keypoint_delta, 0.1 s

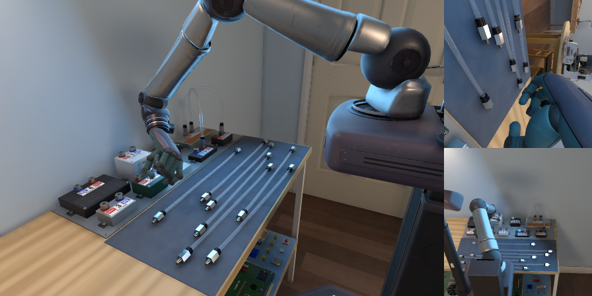R -179 355 593, -40 73 -56, 89 16 -44, 16, tips 17 25 106, 17 69 107, 6 44 74, -10 40 66, -22 39 60. Base. Camera 451, -1 40 91, 100 3 0

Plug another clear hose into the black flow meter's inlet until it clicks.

R495515472494481483485477483t500500500i500500500m500500500r500500500l501500499
